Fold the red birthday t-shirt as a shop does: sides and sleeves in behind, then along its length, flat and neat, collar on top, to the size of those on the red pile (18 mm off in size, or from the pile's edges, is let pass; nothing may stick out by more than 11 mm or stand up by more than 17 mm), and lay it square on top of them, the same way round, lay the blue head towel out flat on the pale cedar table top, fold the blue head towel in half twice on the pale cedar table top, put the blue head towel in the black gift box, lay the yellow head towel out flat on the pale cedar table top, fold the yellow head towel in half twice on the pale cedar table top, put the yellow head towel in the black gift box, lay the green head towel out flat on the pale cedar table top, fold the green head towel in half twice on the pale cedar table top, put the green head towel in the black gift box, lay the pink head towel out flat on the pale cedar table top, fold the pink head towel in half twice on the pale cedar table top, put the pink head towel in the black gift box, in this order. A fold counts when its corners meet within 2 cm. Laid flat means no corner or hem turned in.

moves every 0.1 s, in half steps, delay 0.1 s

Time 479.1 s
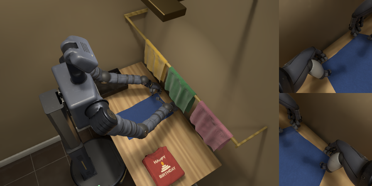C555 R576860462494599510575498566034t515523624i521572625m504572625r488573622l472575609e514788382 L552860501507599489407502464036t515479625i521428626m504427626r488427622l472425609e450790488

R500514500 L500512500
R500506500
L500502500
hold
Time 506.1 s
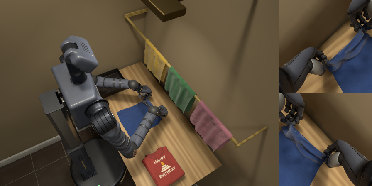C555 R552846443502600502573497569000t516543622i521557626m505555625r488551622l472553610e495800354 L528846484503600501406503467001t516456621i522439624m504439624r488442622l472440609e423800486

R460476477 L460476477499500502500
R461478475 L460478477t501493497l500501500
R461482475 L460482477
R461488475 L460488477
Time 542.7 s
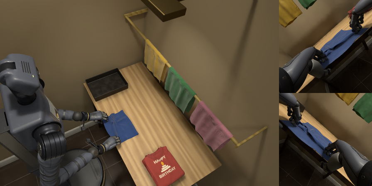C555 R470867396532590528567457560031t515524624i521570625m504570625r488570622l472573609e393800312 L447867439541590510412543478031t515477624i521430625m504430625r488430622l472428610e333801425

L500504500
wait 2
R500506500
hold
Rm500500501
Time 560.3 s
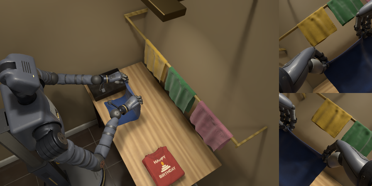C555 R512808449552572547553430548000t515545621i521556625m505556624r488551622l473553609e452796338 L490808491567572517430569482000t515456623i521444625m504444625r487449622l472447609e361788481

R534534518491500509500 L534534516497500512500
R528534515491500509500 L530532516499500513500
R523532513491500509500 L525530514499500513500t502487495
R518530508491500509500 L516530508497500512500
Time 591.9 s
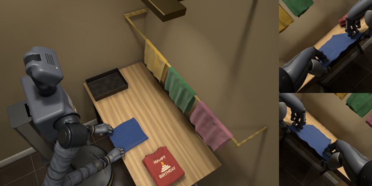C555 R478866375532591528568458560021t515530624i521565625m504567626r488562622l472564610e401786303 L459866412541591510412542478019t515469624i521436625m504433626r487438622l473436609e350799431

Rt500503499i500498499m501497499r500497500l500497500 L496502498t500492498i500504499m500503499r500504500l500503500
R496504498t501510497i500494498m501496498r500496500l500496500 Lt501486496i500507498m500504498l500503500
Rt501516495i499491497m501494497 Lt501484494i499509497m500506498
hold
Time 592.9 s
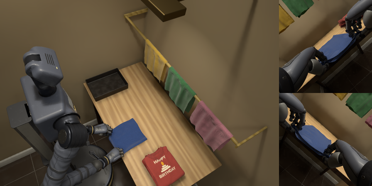C555 R477866375532590528567457560000t516544621i520559624m504561624r488557622l473558610e400786303 L458866411541591510412542478001t516456621i521441625m504438625r487443622l472441609e349799431

R495504496 L498502499t500493498
L496502498
R497504496 Li499508498m501504499r500501500l500501500
R499502497t500506498 L498500499t500492497i499508497
hold
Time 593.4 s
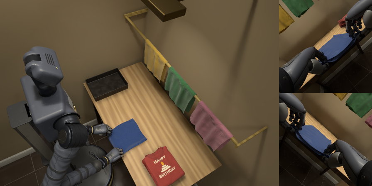C555 R477865375532591528568458560000t516544621i521559624m504560624r488556622l473558610e400786302 L458866411541591510412542478001t516456622i521441625m504439625r487444622l472442609e349799431

Rm500497500 L500500500i500509497m500504499r500501500l500501500
R498502499i500493498r500499500l500499500
hold
Rt501507498
Ri500493498m500496499r500499500 Lm500504498r500501500
Ri500492498l500499500
Rr500499500
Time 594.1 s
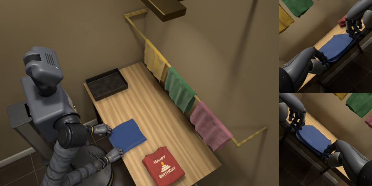C555 R477865375531591528568458560000t516545622i521559625m504560625r488555622l473557609e399785302 L457866411541591510412542478000t516456622i521441625m504440625r487445622l472443609e349799431

Rt500508497m500496499r500499500l500499500
Ri499491497m500495499r500499500l500499500
Rr500499500 L501502503
Rt500509496m500495498r500499500l500499500
Rr500499500
hold
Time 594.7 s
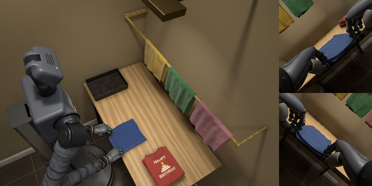C555 R477865375532591528567458560000t516544622i521558625m504559625r488553622l473555609e399785302 L458866411541591510412542478000t516456622i521442625m504440624r487446622l472443609e349799431

hold
R503498499 L503496504
R504492500 L506488505
R510484502499498502500 L510480507502502501500e501502512
R515476505 L514474509501502503500e504504524
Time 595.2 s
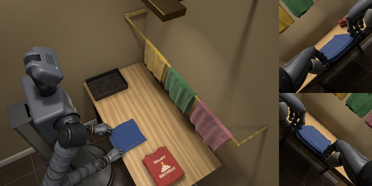C555 R478863375531591528567459561000t516544622i521558625m504556624r488553622l473555609e400785301 L459863412541591510412542479000t516456622i521442625m504441624r487446622l472443609e349799431

R520470509496496503500 L516470512500502504500e506504520
R524468511496496505500 L521466512497502505500t501491497
R526468514496494505500t501509497 L524466515497500505500
R529468518496494505500 L525468518498500508500
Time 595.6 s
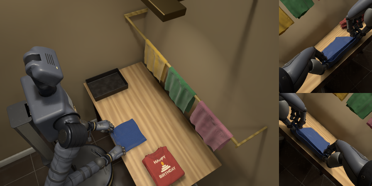C555 R482858377528592527567462564000t516544622i521558625m504556624r488553622l473555609e403785298 L462857414538592509410539479000t516456622i521442625m504442624r487446622l472443609e350800434

R530468521495494506500 L526470519498500508500i499510497l500501500
R531470523493494506500i499490497r500499500l500499500 L528470520498500508500m500503500
R531474523493494506500t501509496 L528474520498500508500t501491496r500501500
R532476521492494507500 L528476520498500510500t501490496
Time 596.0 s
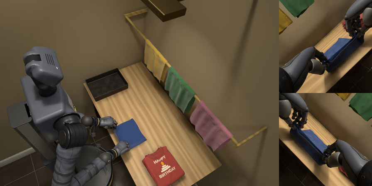C555 R488851381523594523565467568000t516545622i521558626m504556624r488553622l473555610e412787296 L467851418532594508408533479000t516456622i521442626m504443624r487446622l472444609e354801437

R534476522492494507500t501510496m500497499 L528476520498500510500i499510496m500503499l500501500
R536478523492494507500 L530476521498500510500r500501500
R537480526492494507500 L532480521499500513500t501489496
R537480526492494507500 L534482522497500512500
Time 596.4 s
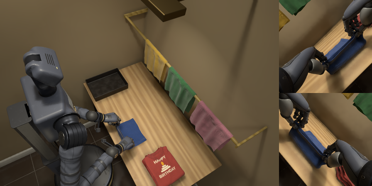C555 R496846387516597518564476573000t516544622i521558626m504555624r488552622l473554609e428790296 L474846423524597506406525478000t516456622i520442625m504443624r487447622l472445609e363804442

R537484526492494507500 L533484524498500510500e547506526
R537490524492496507500 L533490524498500510500e552504540
R535498525489496508500 L534498522497500512500e557502544
R535506525489496508500 L534504522497500512500e553500533
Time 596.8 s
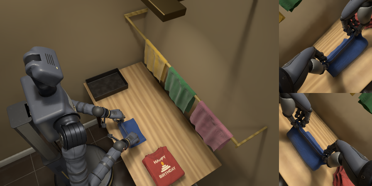C555 R502844391511599513562483576000t516544622i521558626m504555624r488552622l473554609e438792299 L480844427517598504404518478000t516456622i520441626m504443624r487447622l472445609e371805447

R535512525492496507500 L533512524497500512500i500511497
R533518524492498507500 L532518521497500512500
R527520522492498507500 L526520519499500513500
R525520518493498506500 L521520516498500508500i499511496m501503499r500501500l500501500
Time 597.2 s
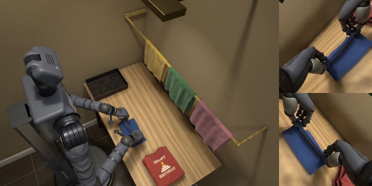C555 R510848397504600506561493579000t516544622i521558626m504555624r488552622l473554609e451795308 L487848433507600502403507478000t516456623i521442626m504444624r487447622l472445609e384805453

R518516513494498504500 L518518513497500505500t501488495
R511512510 L513512510498500504500i499511496
R505506504 L505506504
R502502501500500500500
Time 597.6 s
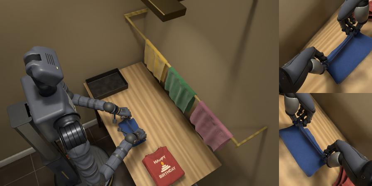C555 R513851399502600503560497580000t516544622i521558626m504555624r488552622l473554609e455796311 L490850435504600501403504478000t516456623i521442626m504445624r487448622l472446609e387804453

hold
hold
R502502501497500501500 L504502502501502503500
R505504503496502503500 L507504503500502504500
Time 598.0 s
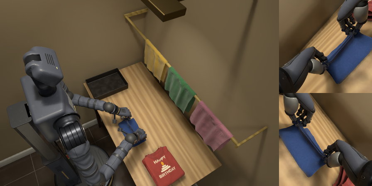C555 R513851399502600502560497580000t516544622i521558626m504555624r488552622l473554609e455796312 L490851435503600501403503478000t516456623i521442626m504445624r487448622l472446609e388804453

R507506503496504505500 L511508505499504506500
R508510506494504504500 L515510507498504508500
R512512508491504505500 L516514508498504510500
R514514509490504507500 L520514509497506512500
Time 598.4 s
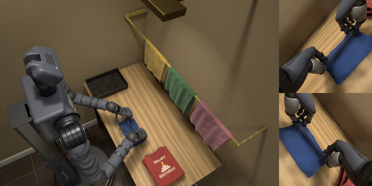C555 R514853400499600499562502578000t516544622i521558626m504555624r488552622l473554609e456797314 L493852436499600501402499480000t516456623i521442626m504445624r487448622l472446609e391804454

R514516509492506507500 L521516507497506512500
R514516509492506507500 L521516507499506513500
R512516508490506507500 L521518507499506513500
R512514508490504507500 L521516507498506510500
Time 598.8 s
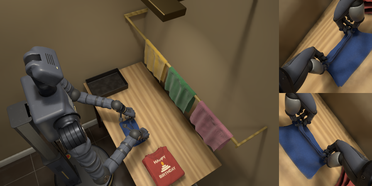C555 R517856402493599491565511575000t516544622i521558626m504555624r488552622l473554609e460798322 L497857438488599499402488485000t516456623i521442626m504445624r487448622l472446609e401801456

R512514508 L518516508
R512514508499502502500 L518516508
R509514504 L516514508
R509512504 L513512506
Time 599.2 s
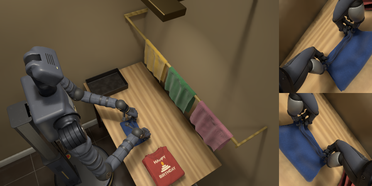C555 R520860403490599489566514573000t516544622i521558626m504555624r488552622l473554609e462799326 L501860439486599498402486487000t516456623i521442626m504445624r487448622l472446609e406800456

R507510503 L509508504
R505506504 L507506503
hold
hold
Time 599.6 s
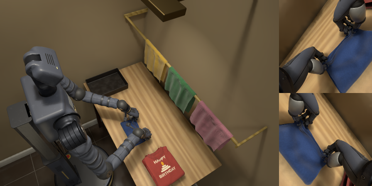C555 R521861404490599489566514573000t516544622i521558626m504555624r488552622l473554609e463799327 L502861440486599498402486487000t516456623i521442626m504445624r487448622l472446609e408799456

hold
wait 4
Lm500502499
R500500500t500506498i500492497m501499500r500501500l500501500 L500500500t500493497i500509497m500501500r500499500l500499500
R502500501t500496501i500498499m500503501r500505500l500505500 Lt499503500i500502498m500498500r500494500l500494500
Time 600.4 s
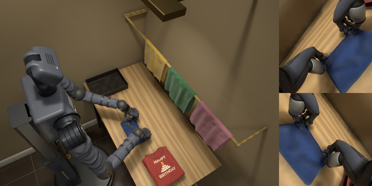C555 R521861404490599489566514573000t516544622i521558626m504555624r488552622l473554609e463799327 L502861440486599498402486487000t516456623i521442626m504444624r487448622l472446609e408799456

Rt499490502i500502500m500504501r500508500l499507500 L503500499t499509502i500498500m500496501r500492500l501493500
R503500504t499488502i500504500m500505501r500508500l500506500 L504500500t499510502i500497500m500495501r500492500l500493500
R503500504t500488501i500506500m500505500r500507500l500507500 L506498501t500511502i500494501m500494501r500493500l500493500
R504500506t500494500i500504500r500504500 L506500501t500506500i500496500m500497500r500496500l500496500
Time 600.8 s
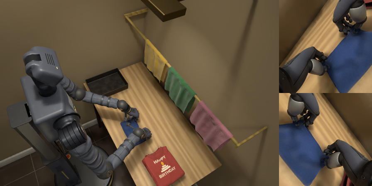C555 R521861404490599489566514573008t515536624i521559625m504559625r488559622l472561609e463799327 L503862440486599498402486487007t515463624i521441625m504441625r487441622l472440609e408799456

R504500506t500495500i500505500m500505500r500505500l500506500 L506500501t500505500i500495500m500495500r500495500l500495500
R506498507i500504500m500504500r500504500l500504500 L508500502t500502500i500498500m500498500r500498500
R506498505t500496500i500505500m500505500r500505500l500505500 L510498502t500505500i500495500m500495500r500495500l500494500
R507500508t500496500m500504500l500504500 L513498501t500503500i500497500m500497500r500497500l500497500
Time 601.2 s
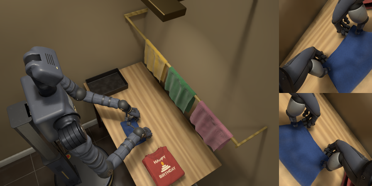C555 R522861405490599489566514573021t515529624i521565625m504565625r488566622l472567609e464799329 L504862440486599498402486487020t515471625i521436626m504436625r487435622l472433609e410798455

R510500511t500495500i500505500m500505500r500505500l500505500 L515498500t500506500i500494500m500494500r500494500l500494500
R512498512 L517498501t500503500i500497500m500497500r500497500l500498500
R509496509t500496500i500504500m500504500r500504500l500503500 L513498501t500505500i500496500m500496500r500495500l500496500
R504494506i500502500r500502500l500502500 L508494502
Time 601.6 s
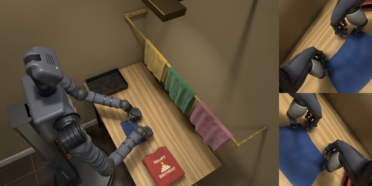C555 R524861407490599489566514573031t515524624i521570625m504570625r488571622l472573610e466798331 L507861441486599498402486487030t515476625i521430626m504430625r487430622l472428609e413797455

R501484503 L502484501i500498500
R499474502 L500474500
R500468500501500498500 L497470501
R499470497 L497470501
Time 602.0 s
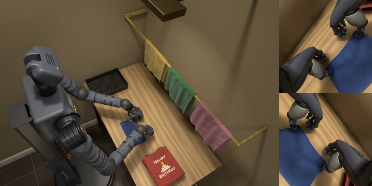C555 R525857408491599490566514573036t515521624i521572625m504573625r488573622l472575610e466798331 L508857441486599498402486487035t515479624i521428626m504428625r487427622l472426609e413797456

R497474496 L496474500
R494478493 L492478498
R490480489 L484480497
R485482484 L479480497
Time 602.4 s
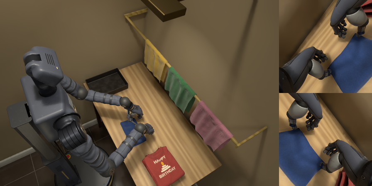C555 R524852408491599490566513574036t515521624i521572625m504573625r488573622l472575610e466798329 L508852441486599498402486487036t515479624i521428626m504428625r487427622l472426609e412797456

R485484484 L477484498
R485488484 L477490498
R488492488 L484492497
R493494492 L490494498
